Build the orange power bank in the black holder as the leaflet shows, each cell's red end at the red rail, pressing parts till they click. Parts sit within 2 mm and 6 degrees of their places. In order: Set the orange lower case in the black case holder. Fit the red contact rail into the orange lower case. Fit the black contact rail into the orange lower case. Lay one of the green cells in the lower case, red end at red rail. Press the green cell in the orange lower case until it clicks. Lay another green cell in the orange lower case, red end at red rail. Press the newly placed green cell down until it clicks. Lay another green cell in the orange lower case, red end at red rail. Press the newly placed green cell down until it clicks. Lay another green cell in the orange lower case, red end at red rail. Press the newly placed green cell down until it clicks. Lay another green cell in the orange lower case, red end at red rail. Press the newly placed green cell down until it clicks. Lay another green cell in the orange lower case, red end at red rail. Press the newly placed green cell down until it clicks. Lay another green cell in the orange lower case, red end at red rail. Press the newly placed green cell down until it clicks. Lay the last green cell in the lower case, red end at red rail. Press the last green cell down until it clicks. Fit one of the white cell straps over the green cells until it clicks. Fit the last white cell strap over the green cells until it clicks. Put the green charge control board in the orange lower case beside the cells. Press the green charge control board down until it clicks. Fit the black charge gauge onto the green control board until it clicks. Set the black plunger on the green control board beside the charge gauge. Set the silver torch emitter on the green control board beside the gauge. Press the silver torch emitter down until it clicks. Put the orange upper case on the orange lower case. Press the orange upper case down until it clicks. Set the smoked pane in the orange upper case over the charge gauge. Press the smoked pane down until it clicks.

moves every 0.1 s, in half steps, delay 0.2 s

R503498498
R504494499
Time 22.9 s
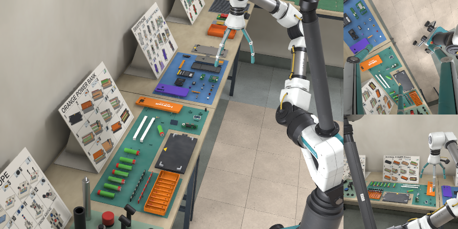C533 R576726715500600500529500404175t500404700i583548700m417548700e654696733

R506488498e500492503
R507478500e502482503
R509468498500500503500e506468505
R508458501e506458505
R507450500e505448504
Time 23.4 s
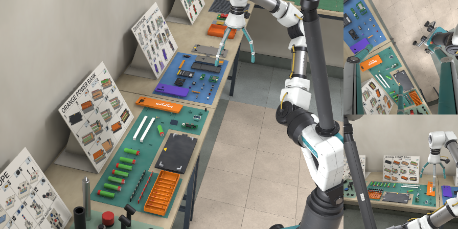C533 R577724716500600500529500404175t500404700i583548700m417548700e655693733

R507440500e503440500
R503436498e502436499
R503436498e501438502
R503440498e500440503
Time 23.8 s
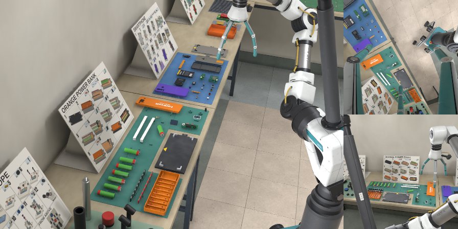C533 R578715716499600500529500404175t500404700i583548700m417548700e657682732

R502444499e501442504
R502446499e502442503
R503446498e502442503
R503448498e504444505
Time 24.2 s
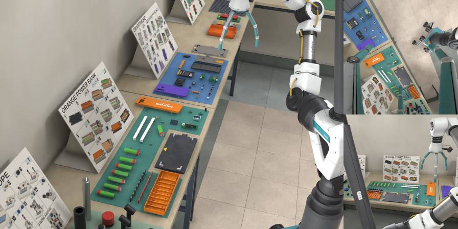C533 R578705716499600500529500404175t500404700i583548700m417548700e658671732

R503446498e502444506
R502444499e501442504
R502446499e501442504
R500446497e500442503
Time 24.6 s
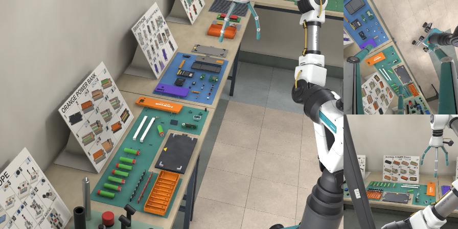C533 R578696716499600500529500404175t500404700i583548700m417548700e658660732

R502444496e500444503
R502444496e500444503
R502444499e500444503
R502448499e500444503
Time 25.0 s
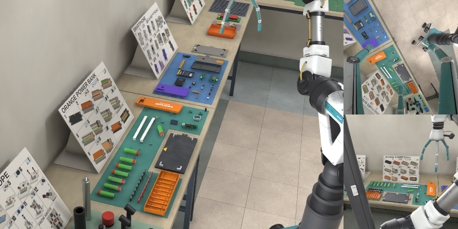C533 R578686716499600500529500404175t500404700i583548700m417548700e659650731

R500446497e500446503
R500446497e498446501
R500448497e497448502
R503448498e497448502
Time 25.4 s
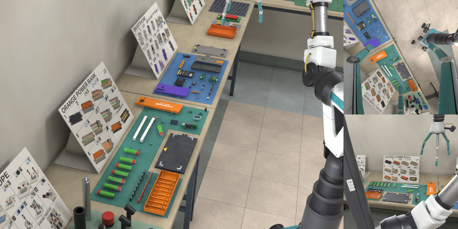C533 R577677716499600500529500404175t500404700i583548700m417548700e659639731

R503448498e497450502
R502448496e497450502
R500450497e497450502
R500450497500500500500e497450502
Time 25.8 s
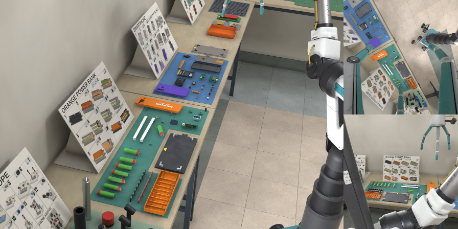C533 R577668716500600500529500404175t500404700i583548700m417548700e659630730

R500450497e495450504
R500448497e497450502
R500448497e497450502
R503450498e497450502
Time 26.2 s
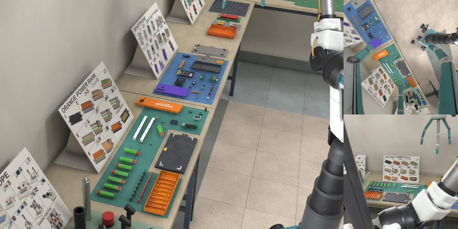C533 R577660716500600500529500404175t500404700i583548700m417548700e659620730

R503454498e499452506
R503464498e499456508
R503474498502500499500e498466507
R502484499e496482505
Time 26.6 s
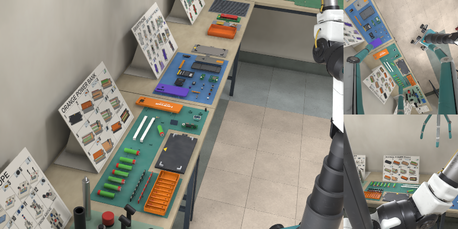C533 R576652715500600500529500404175t500404700i583548700m417548700e660611730

hold
hold
hold
hold
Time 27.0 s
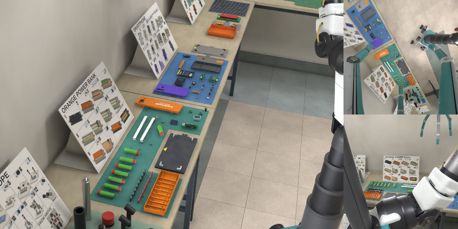C533 R576650716500600500529500404175t500404700i583548700m417548700e659608730

B502501498
B507505493
B516511485
B525516477
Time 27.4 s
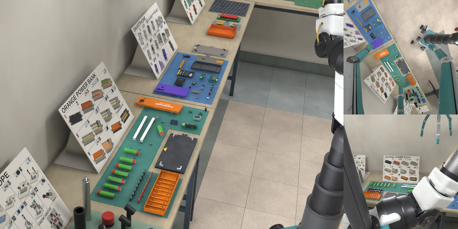C533 R576650716500600500528500404175t500404700i583548700m417548700e659608729

B533521469
B540525462
B547529456
B552532451
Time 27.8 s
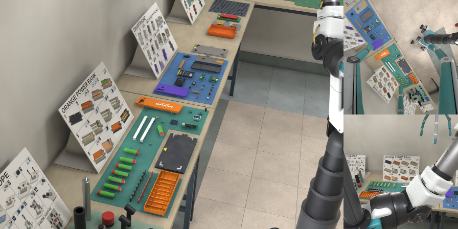C533 R574650714500600500520500402175t500404700i583548700m417548700e658608719

B556534447
B559535444
B561536443
B561536443
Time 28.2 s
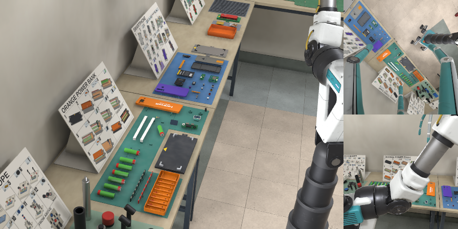C533 R569649710500600500505500400175t500404700i583548700m417548700e653608703

B560536444
B557534447
B553532450
B548529454
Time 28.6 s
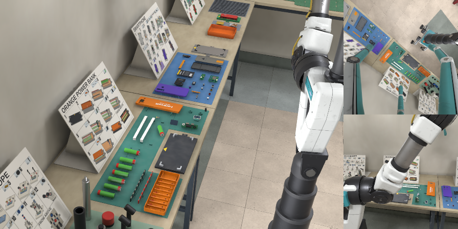C533 R563649707500600500488500401175t500404700i583548700m417548700e646608687

B542526460
R504498499 B535522467
B527518474
B519512482
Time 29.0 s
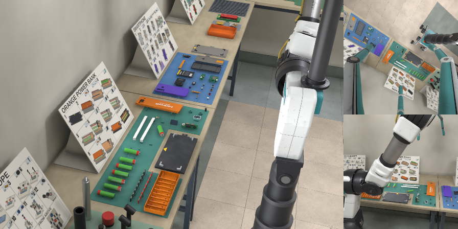C533 R559649706500600500476500403175t500404700i583548700m417548700e639609677

B510507490
hold
hold
hold
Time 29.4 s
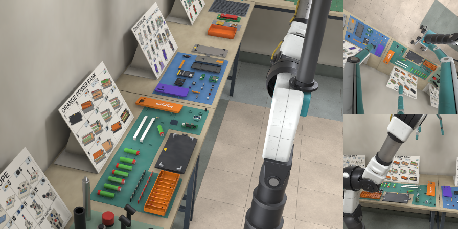C533 R558650706501600500473500404175t500404700i583548700m417548700e636609674

hold
hold
hold
hold
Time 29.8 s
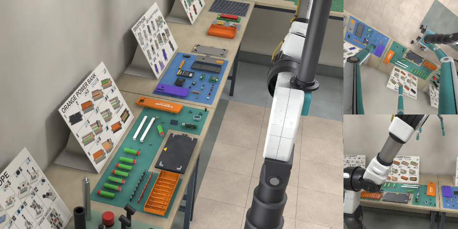C533 R558650706500600500473500404175t500404700i583548700m417548700e636608674

hold
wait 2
R503500498
R508506501
R514514509
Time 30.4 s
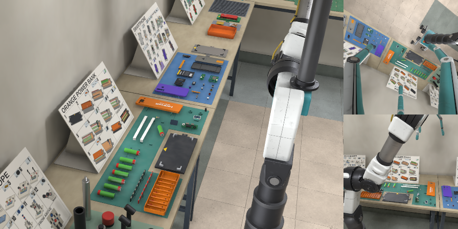C533 R558649706500600500473500404175t500404700i583548700m417548700e636608673

R523526518498498501500
R530538523497498502500
R535550529498496504500
R537562532498494504500
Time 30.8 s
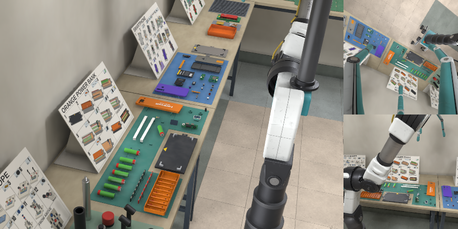C533 R561653708500600500473500404175t500404700i583548700m417548700e640611676

R537576532496492505500e552562549
R535590529496490505500e552574556
R529604525496486505500e553586560
R520614520498480507500e549594561
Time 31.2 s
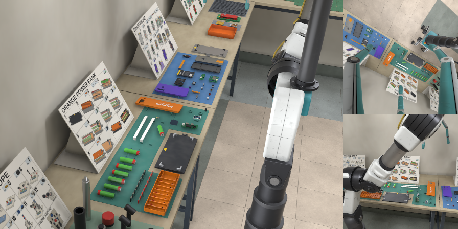C533 R567665714498600497477497403175t500404700i583548700m417548700e649620683

R509624508498476507500e543602563
R492630496497472510500e535612566
R475634484498468511500e522622569
R457634470498464514500e506632571
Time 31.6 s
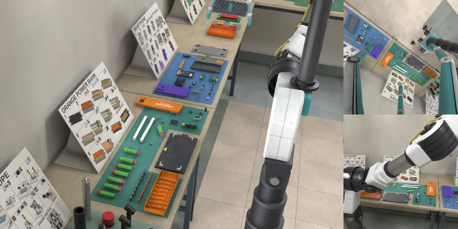C533 R569685718494600495489494401175t500404700i583548700m417548700e657637693

R439632456495462514500e487632570
R424624442494462515500e468630567
R411616429491462514500e448628564
R404606417487464512500e432622559
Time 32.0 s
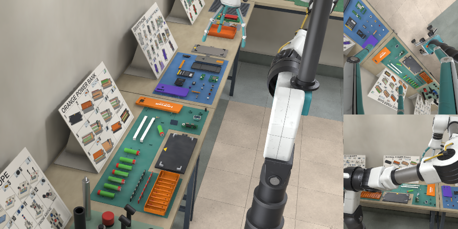C533 R561709713487599490511492401175t500404700i583548700m417548700e655659705

R402596406484466509500e414612552
R399588396485466506500e401598545
R399580386485466504500e389590536
R402570376487464502500
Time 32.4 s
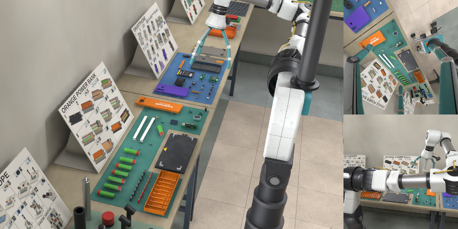C533 R545728698484596479533486407175t500404700i583548700m417548700e640680715

R407560370490464503500e373562518
R412552364494462502500e370544508
R418542359498462501500e367526500
R423536352503458500500e358522492
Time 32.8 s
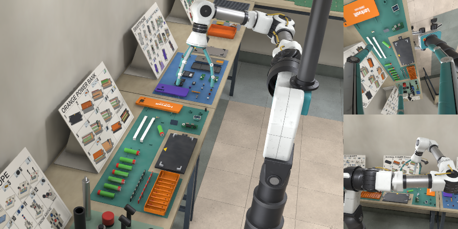C533 R528741677488594469552479417175t500404700i583548700m417548700e617693719

R435532358506460501500e364508483
R447526364510460503500e371502475
R458520371512462503500e380492470
R465518381514464502500e381482462
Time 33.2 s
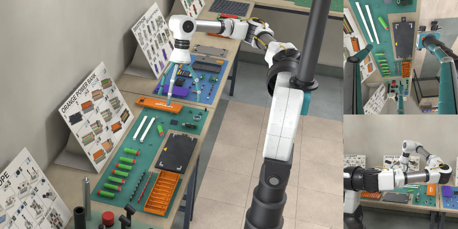C533 R515748652496595469571480432175t500404700i583548700m417548700e591696716

R474516392515466504500e394474460
R479516403518468504500e402468456
R486514412518470504500e415466457
R492514423518472504500e419466453
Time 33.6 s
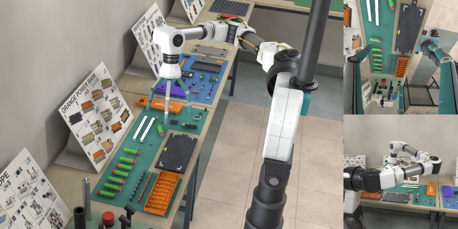C533 R509751632501597477584487448175t500404700i583548700m417548700e570692708

R493512435518474504500e432464456
R496510445518478504500e440468457
R496506455516480505500e450468460
R499508463515484504500e462470466
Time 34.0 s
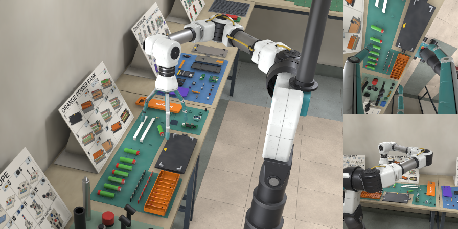C533 R508754620502599488592494462175t500404700i583548700m417548700e556685699

R500506470512486503500e469474473
R500504477510490503500e476480478
R500506483507492502500e485486484
Re494490492
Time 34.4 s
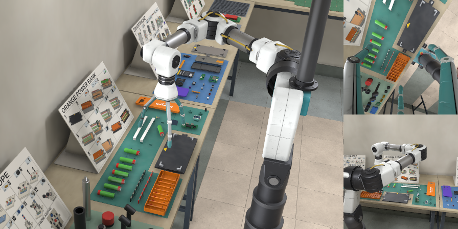C533 R507756615501600497596499471175t500404700i583548700m417548700e549680693

R501498494503498500500
hold
hold
hold
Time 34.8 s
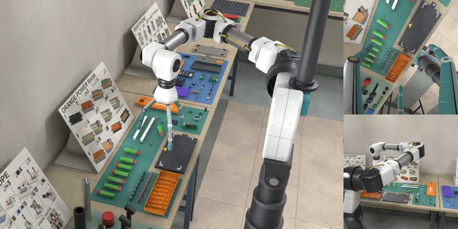C533 R507757613500600500596500473175t500404700i583548700m417548700e547678692

hold
hold
R501496494
R502496493
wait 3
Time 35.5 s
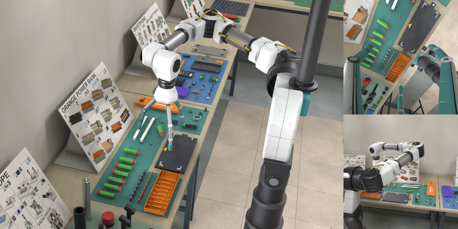C533 R507756613500600500596500473175t500404700i583548700m417548700e547678691

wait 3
R502514483t500505500i495497500m505497500
R506530468t500511500i490495500m509495500
R509554446t500512500i490494500m510494500
R513568430t500511500i491495500m509495500
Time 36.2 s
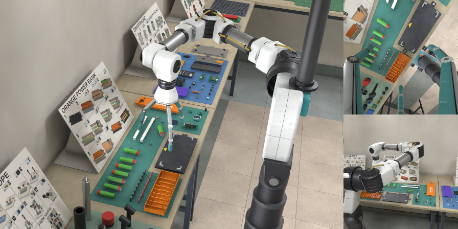C533 R507758611500600500596500473166t500410700i577545700m423545700e546679690

R513584415t500511500i491494500m510495500
R514592409t500511500i491495500m509495500
R514596406t500505500i497498500m503498500
R514592409t500511501i485492501m514491501
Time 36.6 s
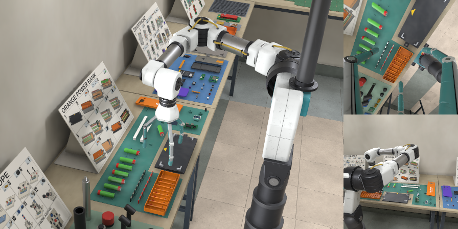C533 R509772598501600500596500473136t500426700i565537700m436538700e537687680

R514584419t500501500i499499500m501499500
R512574433t500500499i500500499m500500499
R509562453t500498499i503502499m497502499
R507550472498500501500t500501500
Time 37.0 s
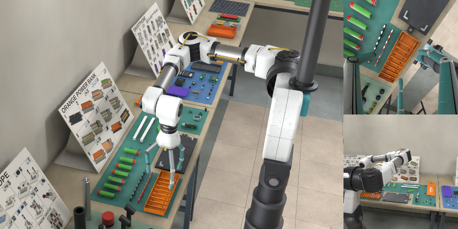C533 R511788584501600501596500473125t500430700i560534700m440534700e529696668

R502530486
R504514495
hold
hold
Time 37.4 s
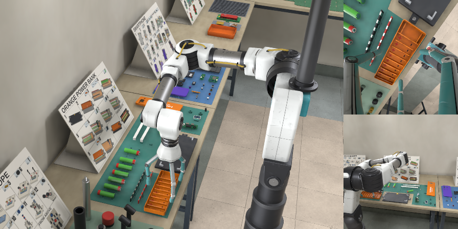C533 R512795580500600500596500473125t500431700i559534700m440534700e528701665

hold
hold
R500498497
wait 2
R503510498
R505522496
R505528496
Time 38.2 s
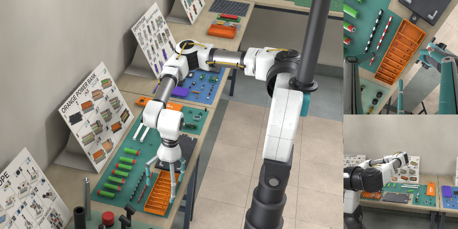C533 R512795580500600500596500473125t500431700i559534700m440534700e528701665

R503524498t500502500i498498500m502499500
R503516498t500508500i493496500m507496500
R502512499t500504500i496497500m504498500
R500506497t500504500i495498500m504498500
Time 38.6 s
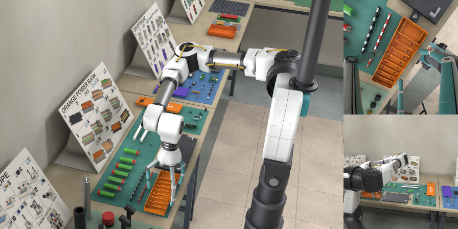C533 R513799580500600500596500473121t500433700i558533699m442534699e529704664

Rt500504500i496498500m504498500
Ri496498500
Rt500499500i496497500m504497500
Rt500498500i496497500m504497500
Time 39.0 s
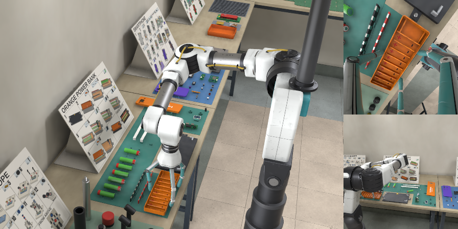C533 R512801580500600500596500473107t500439700i551530699m448530699e529704664

Ri496497500m504497500
Ri496497500m505498500
Ri496497500m504498500
Ri499500500m504497500
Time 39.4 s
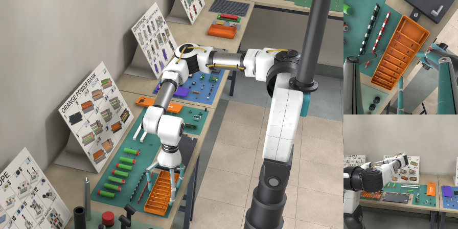C533 R513801580500600500596500473101t500438700i547527699m453528699e529704664

Ri501500500m504497500
Rm504497500
Rm504497500
Rm504497500
Rm504497500
hold
Rt500500499m504497500
hold
Rm504497500
Rt500507501i493497500m505496499
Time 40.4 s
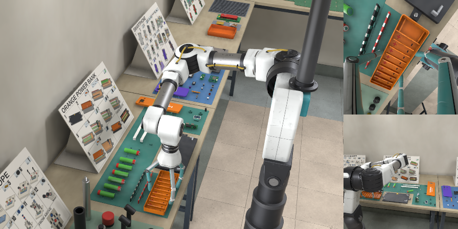C533 R513801580500600500596500473097t500436699i547526699m459525700e529704664

Rt500519501i479488498m519488497
Rt500530498i467481493m531480492
Rt500533497i471480493m532477491
Rt500535496i484480495m520476493
Rt500531497i496479498m507475496
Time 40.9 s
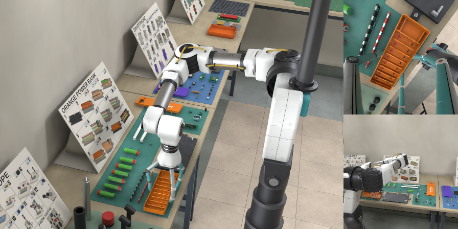C533 R513801580500600500596500473075t500439699i527523697m475524698e529704664

Ri499478498m500473497
Ri500477498m500473497
Ri501479498m499473497
Ri503479498m499474497
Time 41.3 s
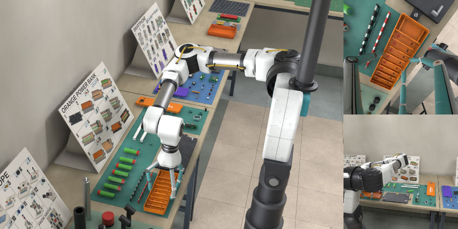C533 R513801580500600500596500473069t500437699i523520697m480521697e529704664

Ri505479498m497474497
R502494499i506479498m496474497
R502474503i507478498m495474497
R505454514
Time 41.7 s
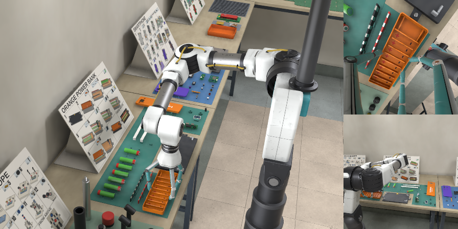C533 R513801580500600500596500473070t500434698i524519698m479519697e529704664

R512450546e523460553
R524460585
R529476618
R534488635
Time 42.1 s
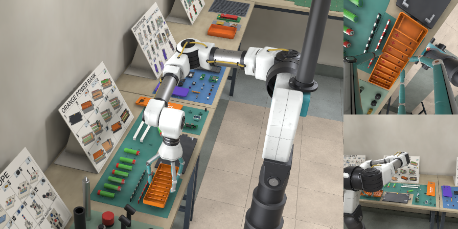C533 R515793590500600500596500473070t500434698i524518698m479518697e532699672

R535496639
R537498638e606480610
R537498638e613480600
R535498636e621480594
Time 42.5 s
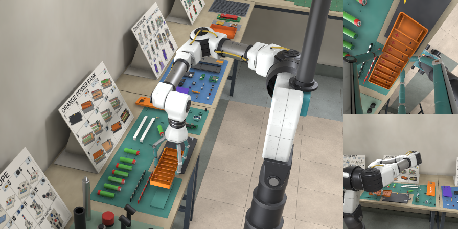C533 R520792612500600499596500473070t500434698i524518698m480518697e548696692

R532498629e624486584
R531502617e613486567
R524510592e591496547
R518518564e562500529
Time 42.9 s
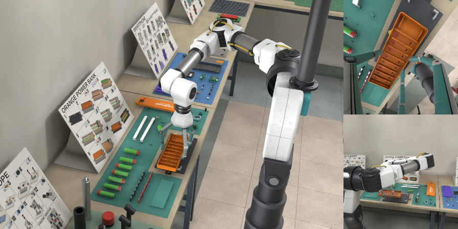C533 R525793635500600499596500473070t500434698i524518698m480518697e569692708

R510514533e538506517
Re519504508
R501500502503500500500
R500498497
